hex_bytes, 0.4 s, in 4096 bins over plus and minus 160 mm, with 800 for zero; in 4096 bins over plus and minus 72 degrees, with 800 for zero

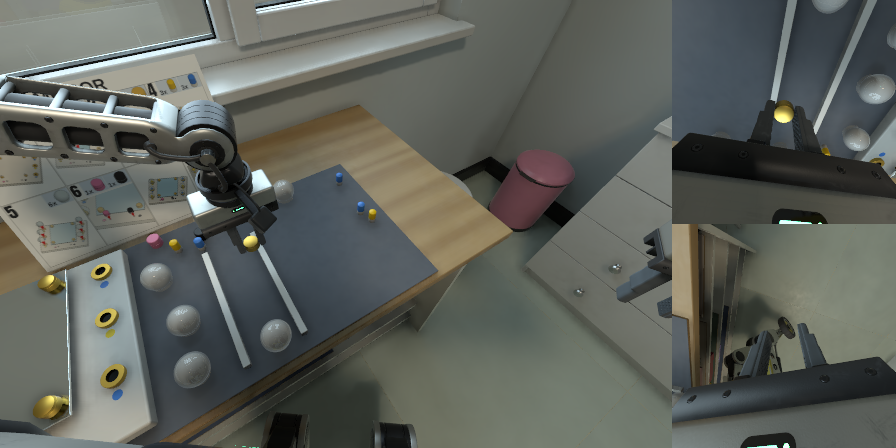R 404 356 154, 0 100 0, 89 0 -45, 36. L -145 407 281, 0 100 0, -87 0 -50, 24. Base. Head 5 52. Camera 511, 0 79 62, 100 0 0

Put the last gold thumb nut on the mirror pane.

800800800800800800ACC6C2C9480080D7FD51AFF5800800800800800
